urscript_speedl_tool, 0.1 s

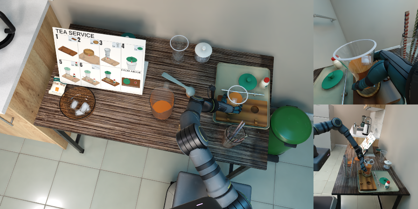R 338 1271 515, 54 56 63, 75 2 -66, 72, tips 13 -3 104, 18 82 105, 4 82 105. Base. Camera 1363, -1 93 37, 100 1 0

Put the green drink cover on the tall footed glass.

speedl(in_tool([0.007, -0.016, -0.140, 0.02, -0.03, -0.05]), a=5)
rq_move(26)
set_thumb([0.000, 0.000, 0.000])
set_index([0.000, 0.000, 0.000])
set_middle([0.000, 0.000, 0.000])
set_base([0.000, 0.000, 0.00])
